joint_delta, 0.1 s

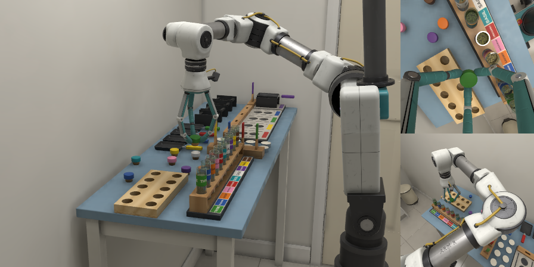R joints 121 32 -100 100 -72 93 126, 489 -62 1015, 3 -6 -100, -50 86 -6, 24, tips 0 -16 197, 16 10 198, -17 11 199. Torso joints 272. Base. Camera 96 1334 1467, 25 -92 -29, -97 -26 0

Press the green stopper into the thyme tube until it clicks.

R512404506491520486581525t500535484i452472471m548470470 B500500500
